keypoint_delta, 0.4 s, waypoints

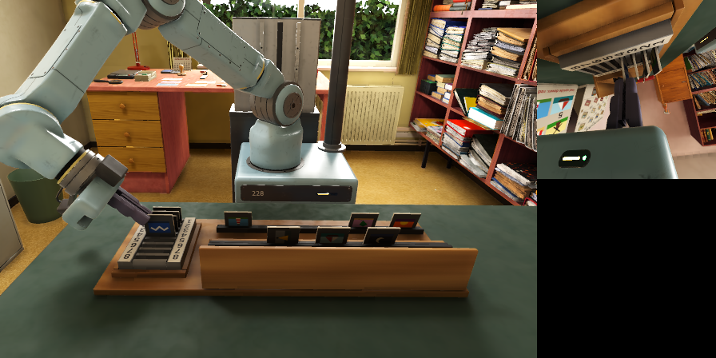R -192 281 468, 71 70 6, -1 -8 100, 2. Base. Camera 355, 1 42 91, 100 -2 0

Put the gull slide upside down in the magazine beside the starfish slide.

R500511508501498495501501486 B500500500
